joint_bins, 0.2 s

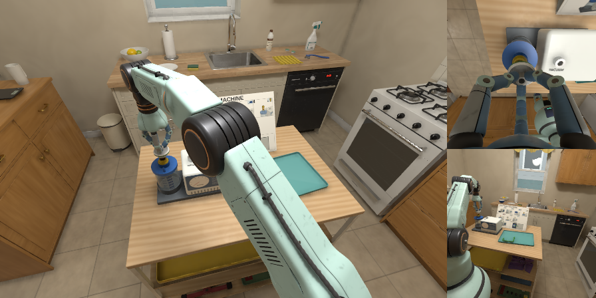R joints -18 46 45 -2 84 146, 617 203 243, 0 0 -100, -61 -79 1, 13, tips 0 -13 146, 12 7 146, -14 7 146. Torso joints 305. Base. Camera 48 181 704, 69 -27 -67, -36 -93 0

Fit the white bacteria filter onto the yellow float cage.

127 130 127 128 127 130 0 128 125 130 131 130 131 124 130 131 128 128 128 128
